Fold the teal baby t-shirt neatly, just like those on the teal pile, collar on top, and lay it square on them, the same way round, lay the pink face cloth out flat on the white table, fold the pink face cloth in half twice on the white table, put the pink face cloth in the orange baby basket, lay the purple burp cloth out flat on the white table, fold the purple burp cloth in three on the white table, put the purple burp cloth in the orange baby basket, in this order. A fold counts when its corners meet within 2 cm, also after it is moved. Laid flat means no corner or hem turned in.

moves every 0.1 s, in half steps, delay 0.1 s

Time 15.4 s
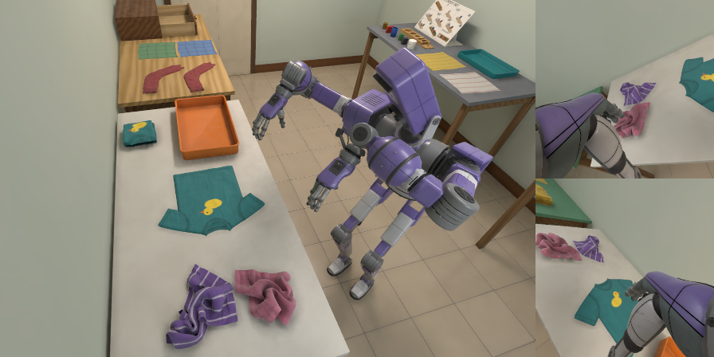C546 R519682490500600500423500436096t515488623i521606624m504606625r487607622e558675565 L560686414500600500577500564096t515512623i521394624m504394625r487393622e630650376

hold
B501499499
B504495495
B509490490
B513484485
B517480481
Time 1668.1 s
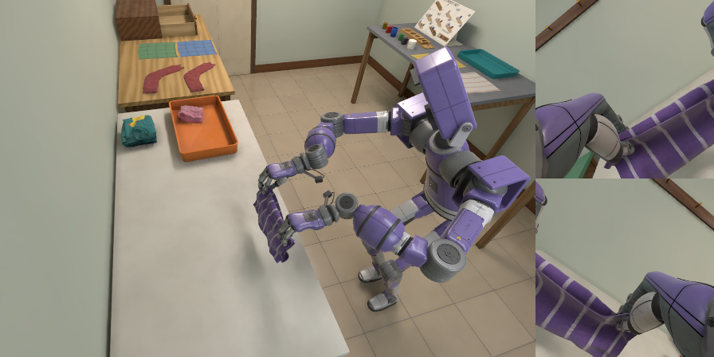C546 R513711441449585485419447476000t515540626i522551626m505550626r487547622e584697524 L528711393449585485581553525000t516464624i522450625m506451625r487453622e633686358

B511466501
B511465501
B511464501
B511462501
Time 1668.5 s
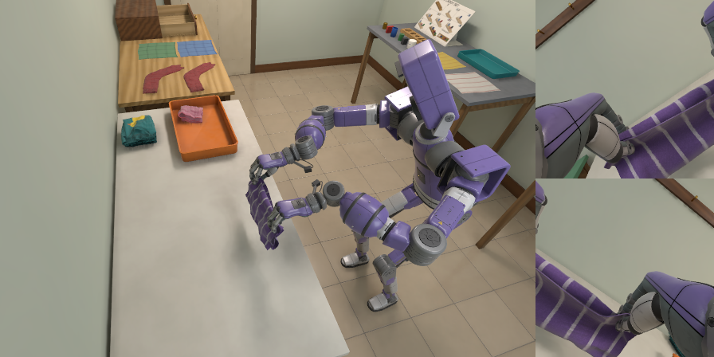C546 R505711453449585485419447475000t515540626i522551626m505550626r487547622e576697536 L520711405449585485581553525000t516464624i522450625m506451625r487453622e625686370

B511462501
B512461501
B513460501
B513460500
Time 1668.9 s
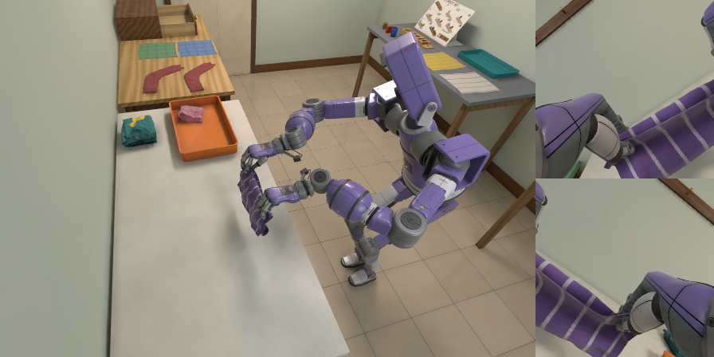C546 R496711467449585484419447475000t515540626i522551626m505550626r487547622e567697550 L511711419449585484581553525000t516464624i522450625m506451625r487453622e616686384

B512459501
B512458501
B513457501
B513457501
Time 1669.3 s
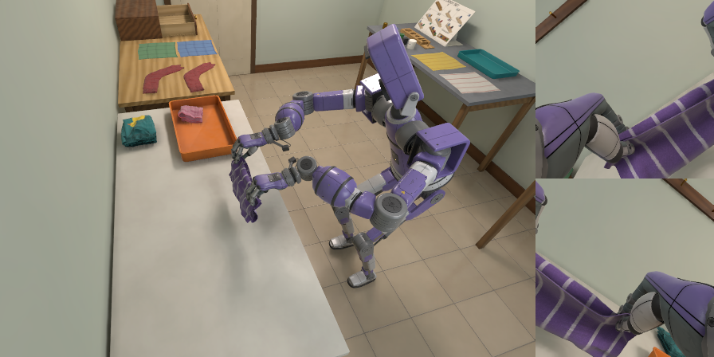C546 R486711481449585484419447475000t515540626i522551626m505550626r487547622e557697564 L501711433449585484581553526000t516464624i522450625m506451625r487453622e607686399

B513457501
B513457501
B513457501
B513457501
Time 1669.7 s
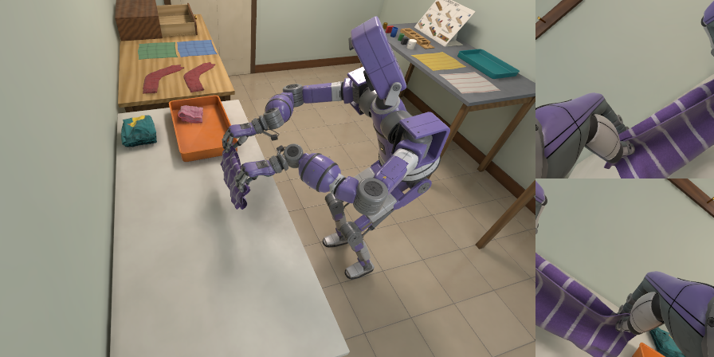C546 R475711497449585484419447475000t515540626i522551626m505550626r487547622e546697579 L491711448449585484581553526000t516464624i522450625m506451625r487453622e597686414

B513457501
B513457501
B513457501
B513458501
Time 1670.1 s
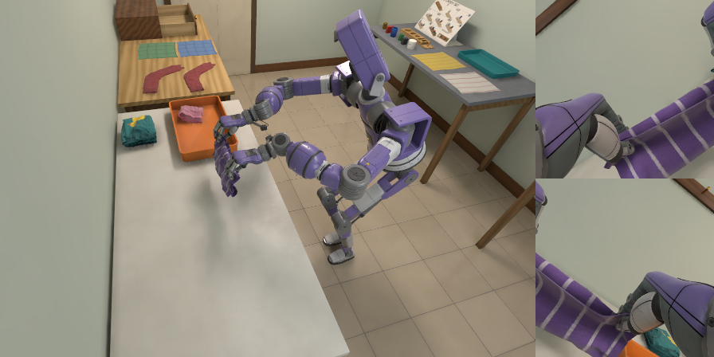C546 R465711511449585484419447475000t515540626i522551626m505550626r487547622e535697594 L480711463449585484581553526000t516464624i522450625m506451625r487453622e586686429

B513458501
B513459501
B513459501
B512461501
